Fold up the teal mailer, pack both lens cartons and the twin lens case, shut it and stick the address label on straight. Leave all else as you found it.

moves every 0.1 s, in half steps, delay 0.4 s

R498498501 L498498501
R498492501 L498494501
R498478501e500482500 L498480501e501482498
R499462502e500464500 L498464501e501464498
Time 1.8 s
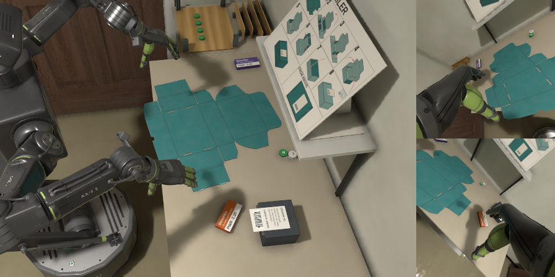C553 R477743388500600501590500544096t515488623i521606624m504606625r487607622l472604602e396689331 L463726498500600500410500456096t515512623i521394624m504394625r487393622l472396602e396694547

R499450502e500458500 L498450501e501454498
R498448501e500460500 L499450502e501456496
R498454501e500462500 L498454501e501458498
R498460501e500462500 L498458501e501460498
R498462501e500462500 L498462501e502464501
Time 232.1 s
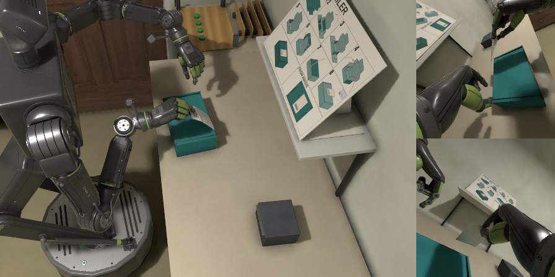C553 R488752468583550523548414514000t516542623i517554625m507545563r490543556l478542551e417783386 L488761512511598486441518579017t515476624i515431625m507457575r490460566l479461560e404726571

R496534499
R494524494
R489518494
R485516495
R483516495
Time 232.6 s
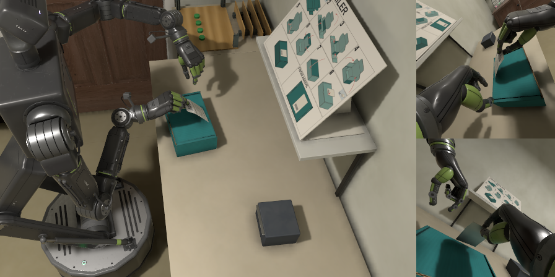C553 R484761477583550524548414514000t516542623i517554625m507545563r490543556l478542551e414785392 L488761512511598486441518578017t515476624i515431625m507457575r490460566l479461560e404726571

R489510494
hold
hold
hold
hold
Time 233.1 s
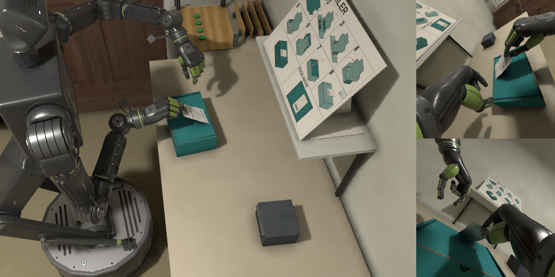C553 R481765477583550524548414514000t516542623i517554625m507545563r490543556l478542551e411785389 L488761513511598486441518578017t515476624i515431625m507457575r490460566l479461560e404726571

hold
R499498496
hold
hold
hold
R499500497508506501500 L508504467505510504500e533494483
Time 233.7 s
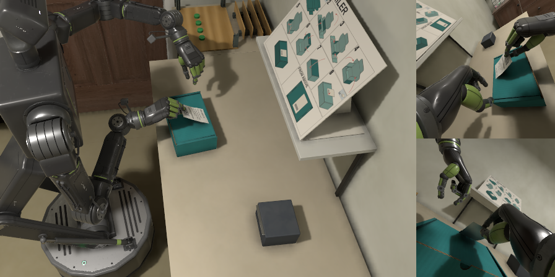C553 R481765476583550524548414514000t516542623i517554625m507545563r490543556l478542551e411785389 L488761513511598486441518578017t515476624i515431625m507457575r490460566l479461560e404726571

R497502497514510502500 L519510433511522506500e564492464
R493510496510506503500 L527514410513528506500
R489516494504500501500 L528516404515530507500
R487520494 L528518404515532505500
R485522493502498501500 L524522411513532504500
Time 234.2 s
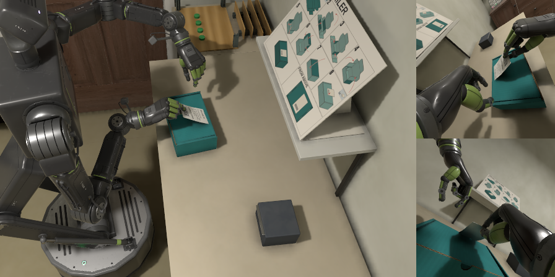C553 R481766476583550524550413507000t516542623i517554625m507545563r490543556l478542551e409785391 L490763506508599489447514584017t515476624i515431625m507457575r490460566l479461560e411725567

R487522496 L516532438510520503500
R490520497500498500500 L506544466504508501500
R494512498500498500500 L501542490
L501530498
L498516499500500500500
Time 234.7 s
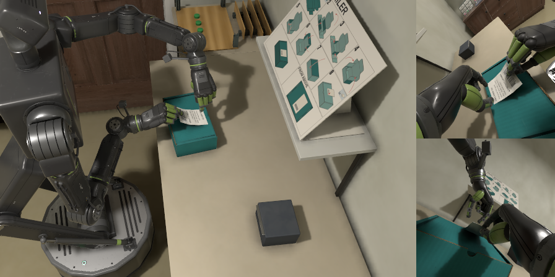C553 R478772475583550526550414506000t516542623i517554625m507545563r490543556l478542551e407785388 L498770483500600500470500596017t515476624i515431625m507457575r490460566l479461560e431726548

R498498499
hold
hold
hold
hold
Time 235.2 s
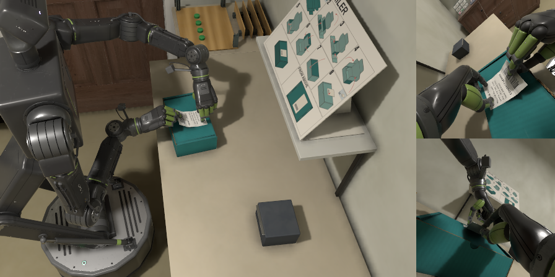C553 R478774475582550526550414506000t515542623i517554625m507545563r490543556l478542551e407785387 L498777482500600500472500596017t515476624i515431625m507457575r490460566l479461560e431730545

R497498501
hold
hold
hold
L498500499
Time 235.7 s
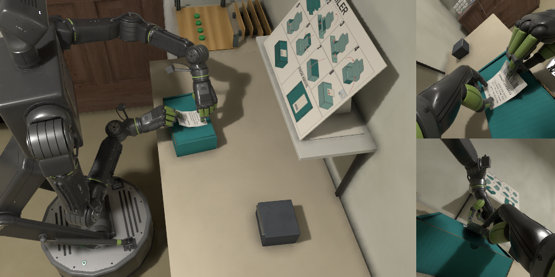C553 R478774475582550526551414506000t515542623i517554625m507545563r490543556l478542551e407785387 L498777482500600500472500596017t515476624i515431625m507457575r490460566l479461560e431730545

Rt501505499i500494498 L498506499
L498512499
L499512497
L498516499
Lt499498500i499499500
hold
Lt500494499i500504499m500500498r500500499l500500499
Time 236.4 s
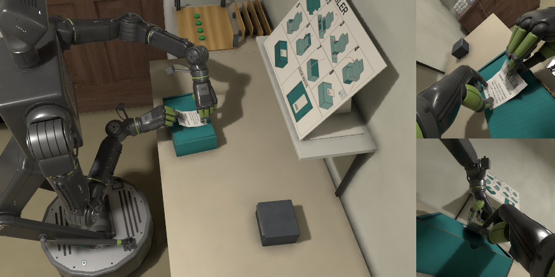C553 R478773475582550526550414506000t515542623i516554625m507545563r490543556l478542551e407785387 L498778482500600500471500596018t515477624i516432625m507457575r490460566l479461560e431730545

Lt501491499i501507499m500500497r500500497l501500497
Lm500500497
Lm500500497r500500497
Lt499500500i499493501m500500502r500500502l500500502
Lr500500502l500500502
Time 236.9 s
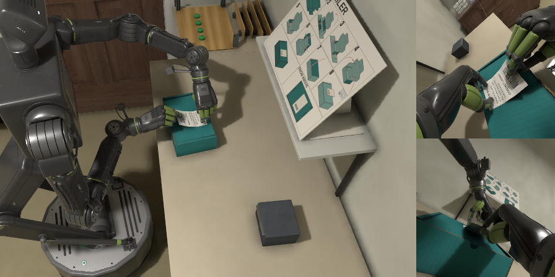C553 R478774475583550526550414506000t515542624i516554625m507545563r490543556l478542551e407785387 L498778482500600500471500596016t516476624i516434624m507457573r490460565l479461559e431730545

Rt501503499i501497499 Lt499501501
Rt499500500i500500501 Li499495501r500500501l500500501
R500498500t500498500i500502500 Lt498500501r500500501
Rt500495500i499504500 Li499497501
Rt500492500i499507499m500500502r500499502l500499501
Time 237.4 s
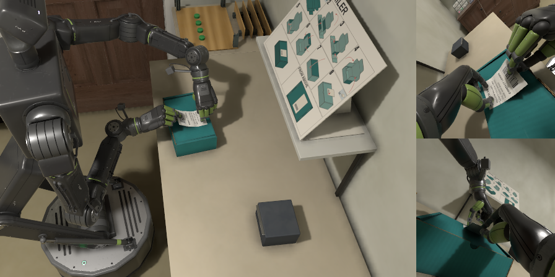C553 R478773475582550526550414506000t515542624i516554625m507545563r490543556l478542551e407785387 L498778482500600500471500596015t516476624i516434624m507457573r490460565l479461559e431730545

Rt500490500i499506500m500501504r500496504l501497503
Rt501491500m500499504r500499505l501498505 Lt498499500
Rt501494501m500498507r500499503
Rm500499505r500501505l500500502
Rl500501503
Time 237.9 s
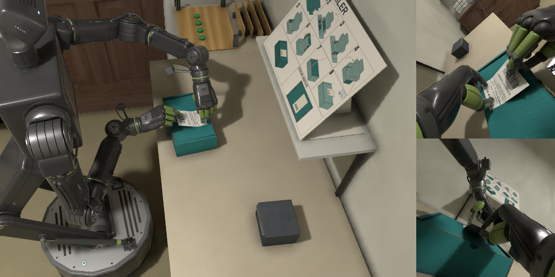C553 R478773475582550526550414506003t514534624i516560625m507545565r490542558l478540552e407785387 L498778482500600500471500596018t515477625i515431625m507457574r490460566l479461560e431730545

R498500499m499500502
R496500499t502501500m499500502r500500502l500500503 Lt498498499i500497500
R492498498t502502500i500501500
R490498497m500500502r500499501
R487498496t502502499r500499501
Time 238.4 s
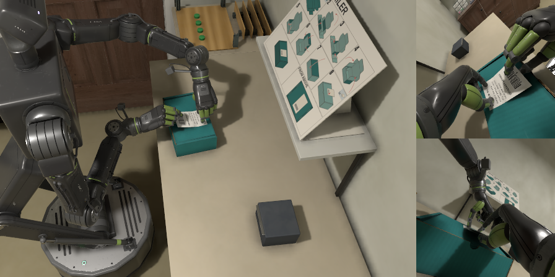C553 R478773475583550526550414506009t514528625i515561625m507544571r490541564l478540557e407785387 L498778482500600500471500596018t515476625i515431626m507457574r490460566l479461560e431730545

R483498495t501502499l501500501
R479496493t501502499m500500501
R475496494 Li499498501
R479494487t499501500
R482486477 Li499499501
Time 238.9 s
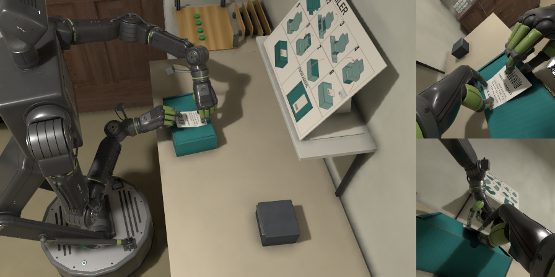C553 R476774475583550526550414506008t516530625i516562625m506544574r490540566l478539559e405785386 L498778482500600500471500596017t515476624i516430625m507457574r490460566l479461560e431730545

R492482460500498500500 L500516500
R507482437498492499500
R526484418496488499500
R540486408497486497500 Lt498499501
R547488406497484497500
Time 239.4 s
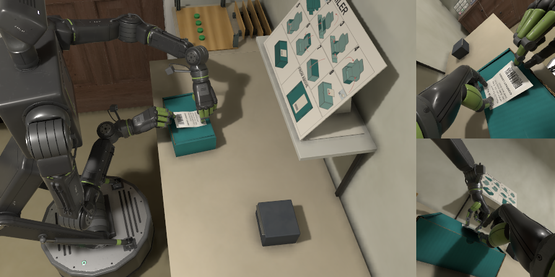C553 R470771471582550527550414506006t516532624i516562625m506544574r490540566l479539560e402784380 L498778482500600499471501596017t515475624i515430626m507457574r490460566l479461560e431731545

R549490404496484499500
R549490406496484499500 Li500498500
R549490406494484498500
R547490412494486498500
R541490423496486499500 L497516503
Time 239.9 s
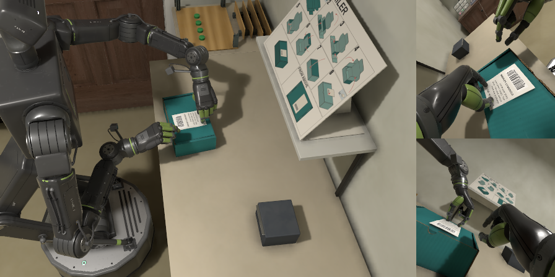C553 R479768448579549536547413515006t515532624i516562625m506544574r490540566l479539560e411768349 L498778482500600500471500596017t515476625i515431626m507457574r490460566l479461560e431730545

R530492446498490499500
R514496477 Lt499499499
hold
hold
Li500499500
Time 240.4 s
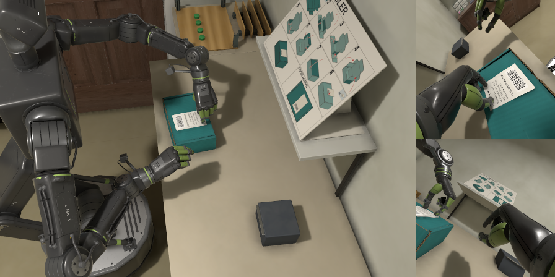C553 R491765423574550545543413526006t515532624i516562625m506544574r490540566l479539560e420739328 L498778482500600500471500596017t515476625i515430626m507457574r490460566l479461560e431730545

hold
hold
R501500504
hold
hold
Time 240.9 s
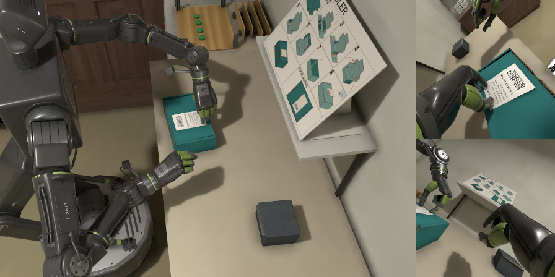C553 R492765423574550545543413525006t515532624i516562625m506544574r490540566l479539560e420738327 L498778482500600500471500596018t515476624i515430625m507457574r490460566l479461560e431730545

Lt499498500
hold
L497512503
L497500503
L492488499i499500500
L461486490
L434494483t501501500i500501500
L449512490
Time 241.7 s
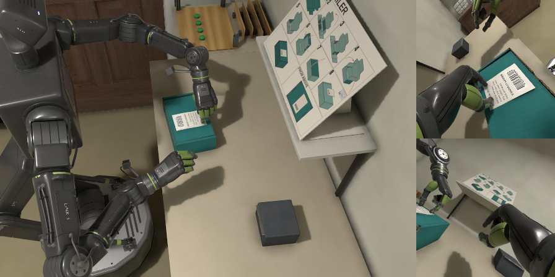C553 R492765423574550545543413525006t515532624i516562625m506544574r490540566l479539560e420739328 L498778482500600500471500596017t515475624i515430625m507457574r490460566l479461560e431730545

L480524498
L498518499
L499512502
L497500501
L492488499
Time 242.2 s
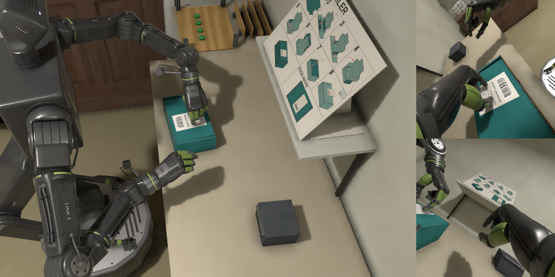C553 R492765423574550545543413525006t515532624i516562625m506544574r490540566l479539560e420738328 L489778479501600500471500596017t515475624i515431625m507457574r490460566l479461560e427732550

L463486492
L438494484e479496527
L451512489
L482522496
L498518499
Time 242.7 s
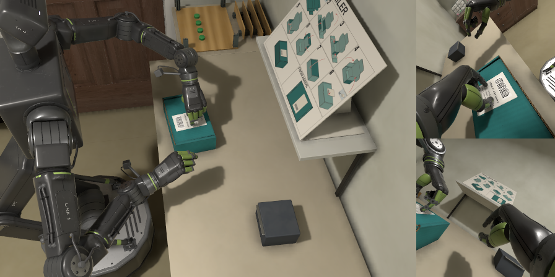C553 R492765423574550545543414525006t515532624i516562625m506544574r490540566l479539560e420739328 L487777478500600500471500596017t515475624i515431625m507457574r490460566l479461560e426732551

hold
hold
L496482511
L492452527500498500500
L488442557495488496500
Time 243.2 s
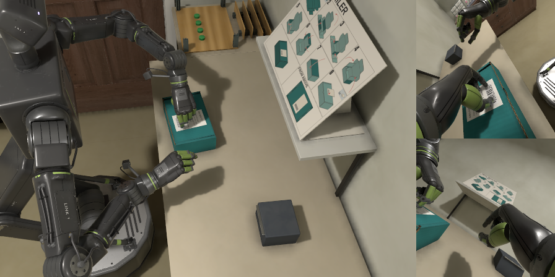C553 R492765423574550545543413525006t515532624i516562625m506544574r490540566l479539560e420739328 L480779476500600500471500596017t515476624i515432625m507457574r490460566l479461560e424732554

L479456588491480495500
L473466605491476495500
L474472607491476495500e410478564
L476474603490478497500
L476474603492478498500
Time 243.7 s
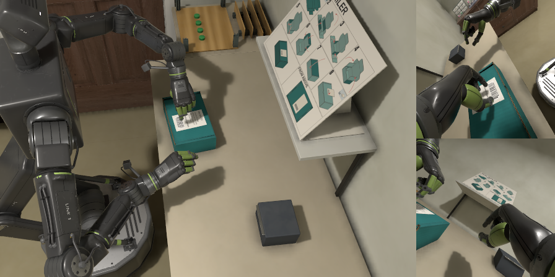C553 R492765423574550545543413525006t515532624i516562625m506544574r490540566l479539560e420739328 L478770485502600498466502594017t515475624i515431625m507457574r490460566l479461560e415729563

L473474605493476496500
R498498499 L474476603493478496500
L477478593492480498500
L482480578492482498500
L490488545
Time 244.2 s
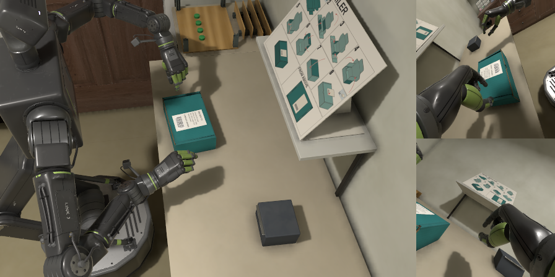C553 R492765423574550545543414525006t515532624i516562625m506544574r490540566l479539560e420738328 L470762516508599490444513582017t515475624i515431625m507457574r490460566l479461560e390723577

hold
hold
L501498498
hold
hold
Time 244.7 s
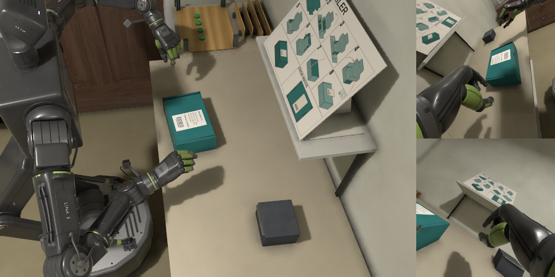C553 R492765423574550545543413526006t515532624i516562625m506544574r490540566l479539560e420738328 L466758533512598486435518574017t515475624i515431625m507457574r490460566l479461560e376720580

Rt499486500i499513500 Lt500513500i500488500
Rt499475500i499524500 Lt500518500i500483500
Rt500477500
Ri500513500
Lt500503500
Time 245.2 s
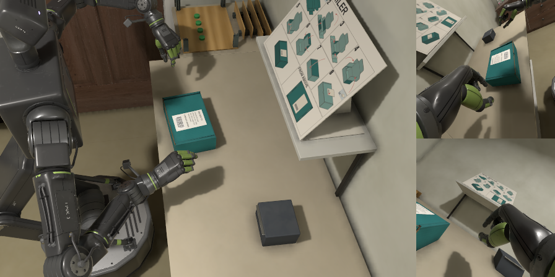C553 R492765423574550545543413525009t515530624i515564625m506544574r490540566l479539560e420738328 L466758533511598487435518574020t515477624i515428626m507457574r490460566l479461560e377720580

hold
hold
hold
hold
hold
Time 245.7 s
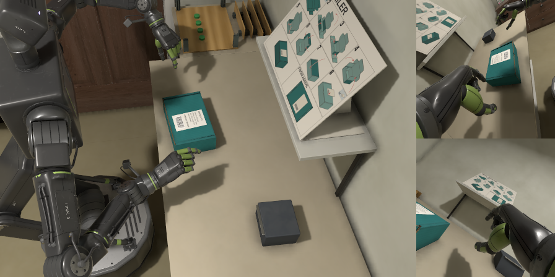C553 R492765423574550545543413525043t515507624i515586626m506544574r490540566l479539560e420738328 L466758533511598487435518574043t515493624i515414625m507457574r490460566l479461560e377720580

hold
hold
R499498497
hold
hold
R498498499
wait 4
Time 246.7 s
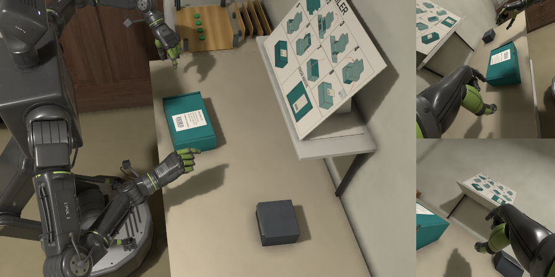C553 R492765423574550545543413525043t515507624i515586626m506544574r490540566l479539560e420738327 L466758533511598487435518574043t515493624i515414625m507457574r490460566l479461560e377720580

hold
hold
hold
hold
hold
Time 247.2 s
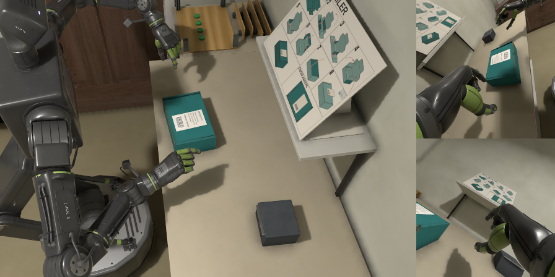C553 R492765423574550545543413525043t515507624i515586626m506544574r490540566l479539560e420738327 L466758533511598487435518574043t515493624i515414625m507457574r490460566l479461560e377720580

done
